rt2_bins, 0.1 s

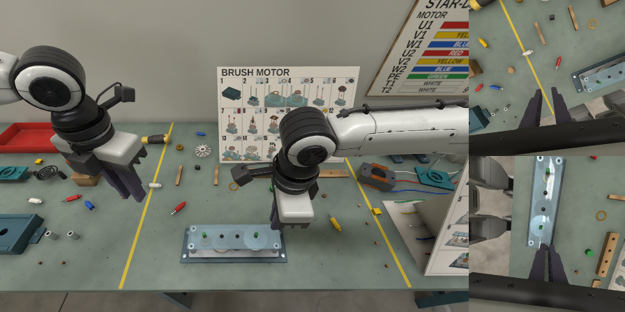R 342 -94 93, 0 0 -100, 100 0 0, 8. L 380 219 151, 0 0 -100, -25 -97 0, 22. Base. Head 0 48. Camera 149 0 529, 67 0 -74, 0 -100 0

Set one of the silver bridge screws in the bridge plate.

0 128 128 126 128 128 128 255 128 128 128 128 128 128 210 128 128 128 128 128
